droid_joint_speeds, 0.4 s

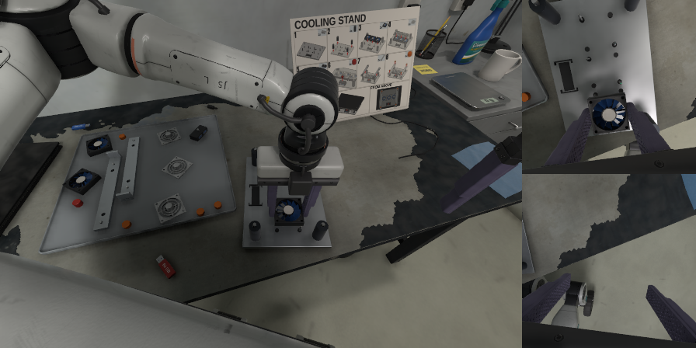R joints -26 132 28 116 -58 71 -140, 392 -295 168, 0 0 -100, 0 -100 0, 128. L joints 101 17 -104 106 -83 77 -78, 379 20 60, 0 0 -100, 25 -97 0, 59. Torso joints 206. Base. Head 15 52. Camera 143 19 469, 60 16 -78, 25 -97 0

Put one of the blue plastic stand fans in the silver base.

[0.00, 0.00, 0.00, 0.00, 0.00, 0.00, 0.00, 0.00, -0.03, -0.02, -0.02, -0.02, -0.03, -0.02, 0.01, 0.62, 0.000, 0.000, 0.000, 0.000, 0.00, 0.00]
